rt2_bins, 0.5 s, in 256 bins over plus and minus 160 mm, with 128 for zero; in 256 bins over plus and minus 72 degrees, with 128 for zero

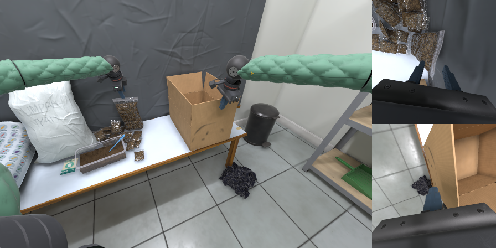R 805 97 313, 18 18 -97, 70 67 26, 0. L 808 707 278, 33 19 -93, 80 46 38, 45. Camera 141 35 693, 74 28 -61, 36 -93 0

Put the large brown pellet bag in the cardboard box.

0 128 128 128 128 128 128 255 144 138 79 128 128 129 157
